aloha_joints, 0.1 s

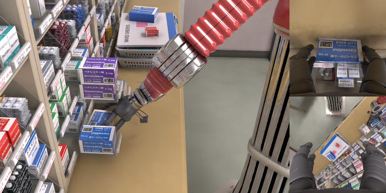R joints 104 -2 -68 59 92 -115 -26, 516 50 642, 0 0 -100, 0 100 0, 126, tips 18 -74 147, 18 74 147, -18 74 147, -18 -74 147. L joints 18 54 -67 82 -10 -55 27, 439 523 39, 55 50 -67, -68 74 0, 125, tips 18 71 146, 18 -71 147, -18 -70 147, -18 71 147. Torso joints 704. Camera -354 1009 806, 62 -53 -58, -66 -76 -1
[0.316, 0.947, -1.168, 1.427, -0.180, -0.958, 0.471, 0.99, 0.018, 0.071, 0.146, 0.018, -0.071, 0.147, -0.018, -0.070, 0.147, -0.018, 0.071, 0.147, 1.814, -0.033, -1.188, 1.038, 1.599, -2.013, -0.447, 1.00, 0.018, -0.074, 0.147, 0.018, 0.074, 0.147, -0.018, 0.074, 0.147, -0.018, -0.074, 0.147, 0.704]

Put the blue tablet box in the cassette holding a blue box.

[0.314, 0.946, -1.168, 1.429, -0.181, -0.960, 0.471, 0.95, 0.018, 0.067, 0.146, 0.018, -0.067, 0.147, -0.018, -0.067, 0.147, -0.018, 0.068, 0.147, 1.814, -0.033, -1.188, 1.037, 1.599, -2.013, -0.448, 1.00, 0.018, -0.074, 0.147, 0.018, 0.074, 0.147, -0.018, 0.074, 0.147, -0.018, -0.074, 0.147, 0.704]
